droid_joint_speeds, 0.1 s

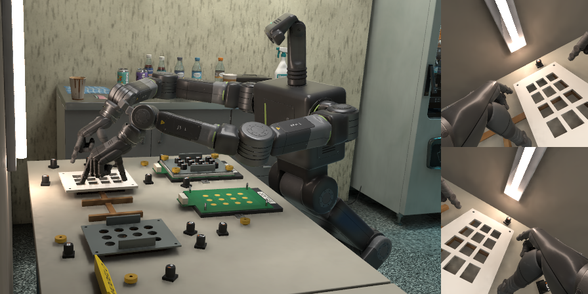R joints 102 48 -94 87 -113 59 -117, 645 -249 57, 5 20 -98, 98 -21 1, 72, tips 16 -12 123, 15 106 124, 6 44 74, -10 40 66, -21 39 60. L joints 90 4 -71 52 60 -64 40, 688 -53 56, -5 -20 -98, -98 21 0, 72, tips 15 12 123, 15 -105 124, 7 -44 75, -10 -40 66, -22 -39 60. Torso joints 207. Base. Camera 1304 1399 568, -55 -79 -25, -83 56 6

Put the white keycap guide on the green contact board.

[0.00, 0.00, 0.00, 0.00, 0.00, 0.00, 0.00, 0.26, 0.000, 0.000, 0.000, 0.000, 0.000, 0.000, 0.000, 0.000, 0.000, 0.000, 0.000, 0.000, 0.000, 0.000, 0.000, 0.00, 0.00, 0.00, 0.00, 0.00, 0.00, 0.00, 0.25, 0.000, 0.000, 0.000, 0.000, 0.000, 0.000, 0.000, 0.000, 0.000, 0.000, 0.000, 0.000, 0.000, 0.000, 0.000, 0.000, 0.000, 0.000, 0.00]
